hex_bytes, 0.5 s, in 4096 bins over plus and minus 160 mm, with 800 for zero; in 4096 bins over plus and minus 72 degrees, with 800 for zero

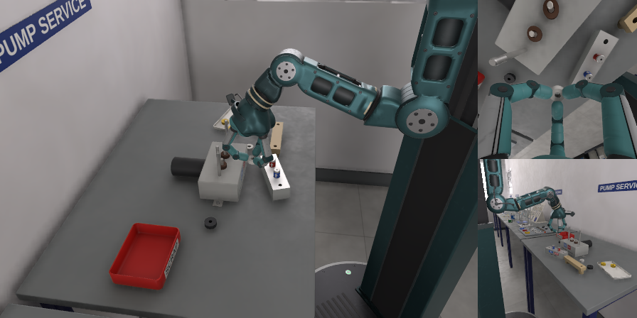R 15 567 711, -1 100 0, 100 1 3, 18, tips 0 -17 136, 15 9 136, -15 9 137. Base. Camera 687, -2 62 78, 100 3 0

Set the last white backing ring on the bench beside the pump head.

64F82AC707F880771AFA78008008007F37F97EF80D7F97F0800800800
